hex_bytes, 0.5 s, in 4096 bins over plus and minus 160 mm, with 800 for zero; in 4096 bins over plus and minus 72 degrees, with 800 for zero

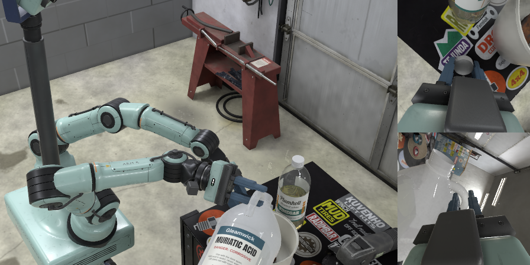R 137 834 825, 89 0 -45, 25 -82 51, 23. L 123 1089 1042, 49 85 -22, -41 0 -91, 43. Camera 2138, 0 62 79, 100 0 0

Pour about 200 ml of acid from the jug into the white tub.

80E6E79788507967AFFEE80F7FA822800800800603
